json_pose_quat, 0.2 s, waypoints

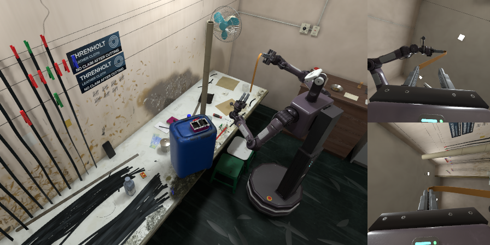R 481 90 852, 0 88 48, 0 48 -88, 2. L 482 172 509, 0 -50 87, 0 87 50, 50. Base. Camera -554 1501 1706, 60 -40 -69, -55 -84 1
{"right": {"position": [0.481, 0.090, 0.852], "rotation": [0.859, -0.512, 0.001, 0.000], "gripper": 0.002}, "left": {"position": [0.482, 0.172, 0.509], "rotation": [0.966, 0.258, 0.001, 0.001], "gripper": 0.050}, "base": [0.000, 0.000, 0.000]}

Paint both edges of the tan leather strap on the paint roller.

{"right": {"rotation": [0.859, -0.511, 0.001, 0.001], "gripper": 0.000}}
